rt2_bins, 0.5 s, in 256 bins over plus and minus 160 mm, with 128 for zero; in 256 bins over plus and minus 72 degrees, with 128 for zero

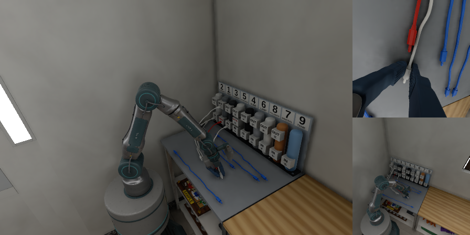R 474 -196 11, 28 -11 -95, 89 -34 30, 13. Base. Camera -30 -898 867, 33 82 -48, 89 -43 -13

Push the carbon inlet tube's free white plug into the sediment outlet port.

0 129 131 143 128 127 130 228 128 128 128
